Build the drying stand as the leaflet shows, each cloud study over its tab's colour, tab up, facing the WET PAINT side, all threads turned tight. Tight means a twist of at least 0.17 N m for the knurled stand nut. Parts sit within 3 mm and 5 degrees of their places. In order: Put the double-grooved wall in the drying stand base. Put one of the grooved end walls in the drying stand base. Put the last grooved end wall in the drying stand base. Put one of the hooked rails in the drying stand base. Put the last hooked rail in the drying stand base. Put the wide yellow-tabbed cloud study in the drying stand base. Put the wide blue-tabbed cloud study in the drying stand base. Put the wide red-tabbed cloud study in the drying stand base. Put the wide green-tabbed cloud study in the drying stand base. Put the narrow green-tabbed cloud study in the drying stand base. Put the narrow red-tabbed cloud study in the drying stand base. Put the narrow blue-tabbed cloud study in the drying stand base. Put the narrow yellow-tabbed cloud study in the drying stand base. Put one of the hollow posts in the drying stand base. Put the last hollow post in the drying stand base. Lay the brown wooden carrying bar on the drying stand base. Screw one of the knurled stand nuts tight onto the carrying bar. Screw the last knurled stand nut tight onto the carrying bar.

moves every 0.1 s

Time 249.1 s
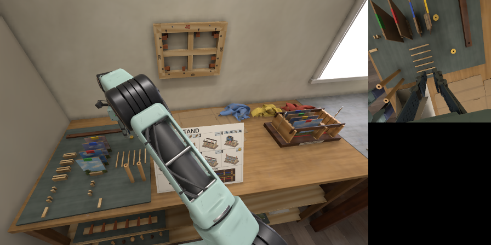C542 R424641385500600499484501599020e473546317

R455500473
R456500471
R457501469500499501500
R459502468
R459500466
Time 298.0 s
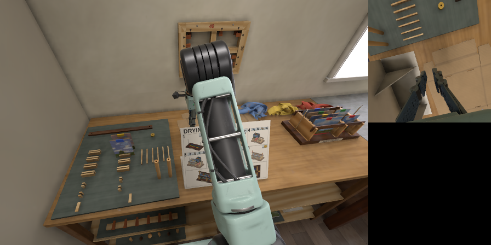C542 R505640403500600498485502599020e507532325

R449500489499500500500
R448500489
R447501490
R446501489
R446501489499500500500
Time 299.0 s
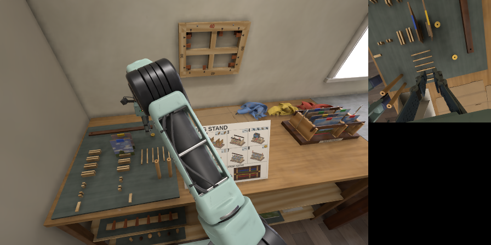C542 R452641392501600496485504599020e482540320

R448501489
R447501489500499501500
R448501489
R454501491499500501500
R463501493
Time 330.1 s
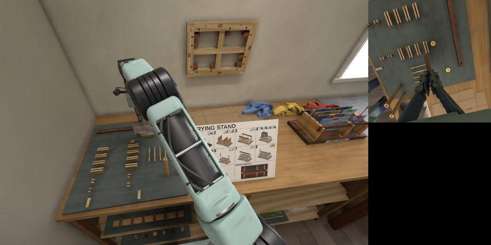C542 R446633400500600500485500599003e482545323

R542505503500500498500
R531504502
R515502501
hold
hold
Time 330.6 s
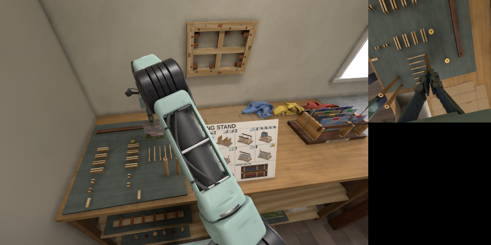C542 R456635401501600500485500599003e486540322

hold
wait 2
B500499500
B500497500
B500495500
B500492500
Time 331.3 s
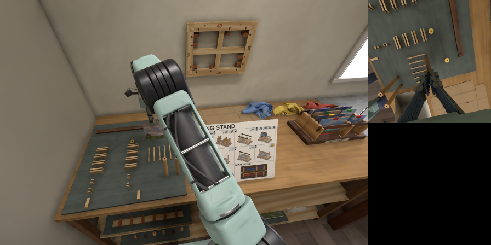C542 R456635401501600500485500599003e486540322

B500490500
B500488500
B500485499
B500483499
B500481500
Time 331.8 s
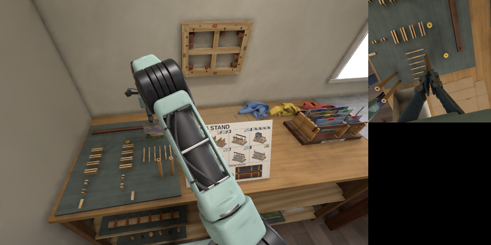C542 R456635401501600500485500599003e486540322

B500480500
B500478500
B500476499
B500473499
B500472499
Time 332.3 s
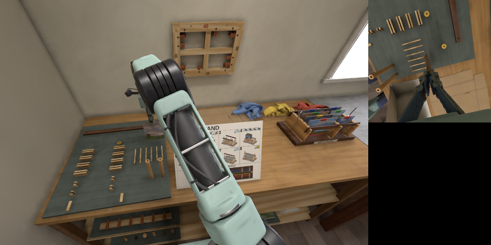C542 R456635401501600500485500599003e488540322

B500470500
B500469500
B500468499
B500466499
B500465499
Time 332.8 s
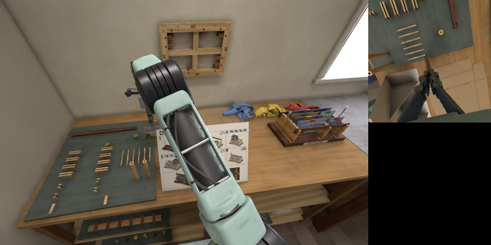C542 R456635401501600500485500599003e486540322

B500464499
B500463499
B500462499
B500461500
B501461500
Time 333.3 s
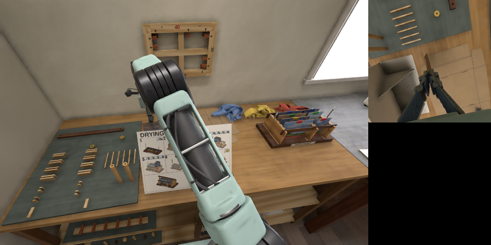C542 R456635401501600500485500599003e486540322

B501460499
B500460499
B500460499
B500460499
B500459499
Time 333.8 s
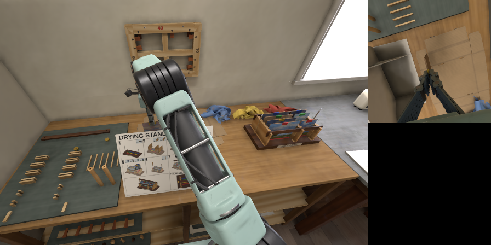C542 R456635401501600500485500599003e486540322

B500459499
B500460499
B500460499
B500461499
B500462499
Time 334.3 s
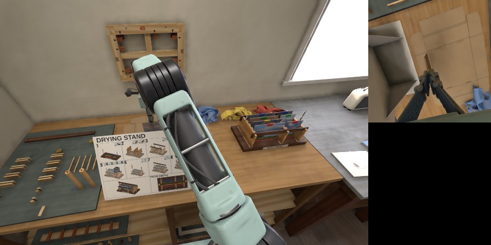C542 R456635401501600500485500599003e486540322

B500462499
B500463500
B500464500
B500465499
B500466499
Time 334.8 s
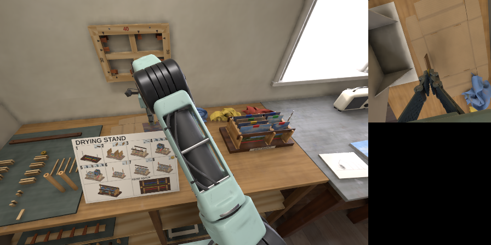C542 R456635401501600500485500599003e488540322

B500467499
B500469499
B500471499
B500473500
B500474500
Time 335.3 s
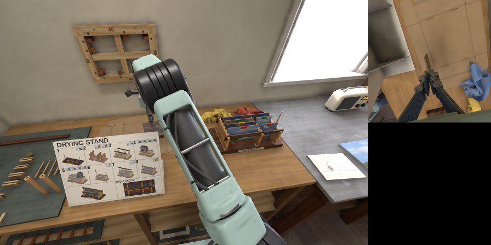C542 R456635401501600500485500599003e486540322

B500476500
B500478499
B500479499
B500481500
B500484500
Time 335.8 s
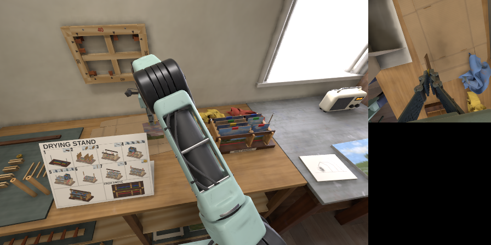C542 R456635401501600500485500599003e486540322

B500486500
B500488500
B500490500
B500493499
B500495499
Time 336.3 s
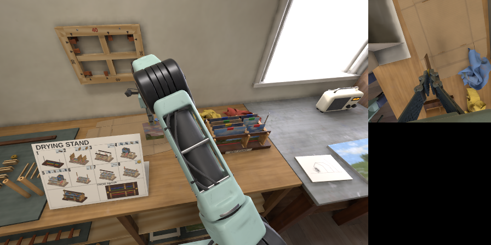C542 R456635401501600500485500599003e486540322

B500497500
hold
hold
R517493498
R536486497500500499500
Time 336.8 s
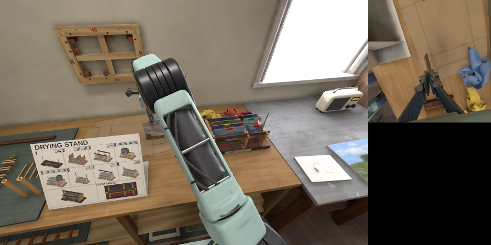C542 R457634401501600500485500599003e487539321

R549480496
R551480497
R552479497500500499500
R552479498500500498500
R553479499
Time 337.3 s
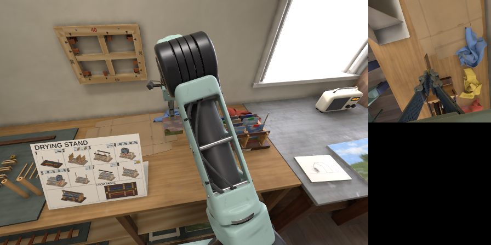C542 R486623399502600501485499599003e500526316

R552480500499500498500
R553479501
R553478502
R552479502500500499500
R552479504500500498500
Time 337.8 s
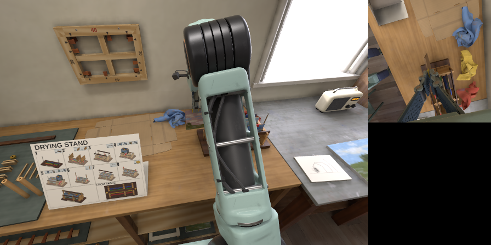C542 R514611400504600501485500599003e511521314

R552479505500500498500
R552479506
R552480507500500499500
R553481508500500498500
R553483509
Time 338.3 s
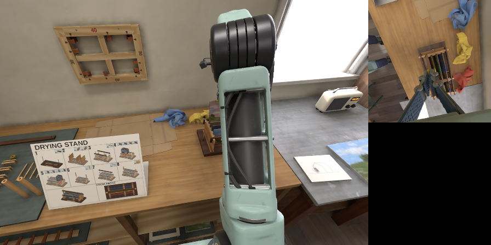C542 R542600403506600501485500599003e521521317

R553484509
R553486510501500499500
R553488512501500498500
R553493513
R553498514
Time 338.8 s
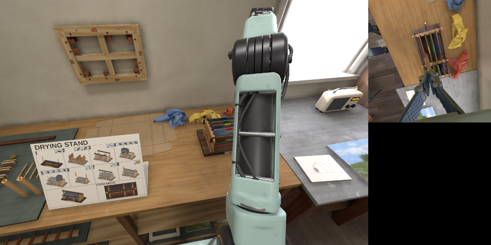C542 R571593409508600502484500599003e535530326

R552508515500500499500
R548519515500500498500
R534535511
R518545507501500499500
R507546503
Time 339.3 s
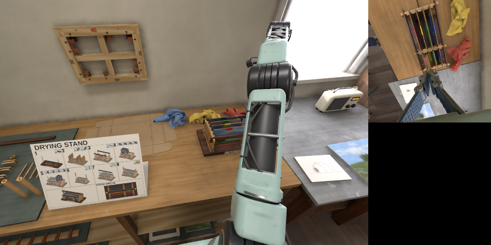C542 R592607415509600501485500599003e549546335

R501539502
R499523501
R499507500
hold
hold
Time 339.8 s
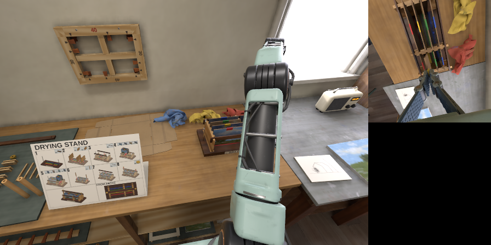C542 R593618415510599502485500599003e547545335

R500504500
R501508499
R500510499
R499507500
R497504500
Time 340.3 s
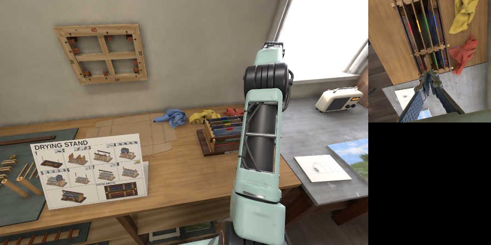C542 R593621415510599502485500599003e547546335

R496503499
R497504499500500501500
R500506500500500502500
R504509501500500503500
R506510501499500505500
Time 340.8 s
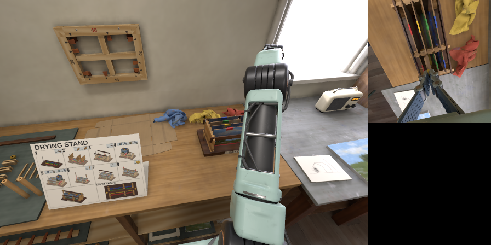C542 R592624415508600502485499599003e548546335

R509514501499500507500
R510520501499500507500
R506527501500500504500
R502531501
R500531500500500500500
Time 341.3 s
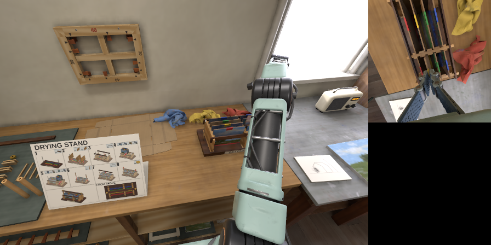C542 R596636415499600501485499599003e555556338

R500528500
R500521500
R500512500
R500506500
R500502500
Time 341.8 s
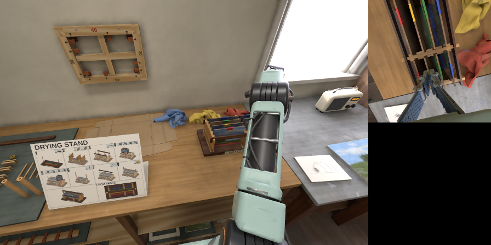C542 R596646415499600501485499599003e556559339

hold
hold
R500500500500500500514
hold
hold
hold
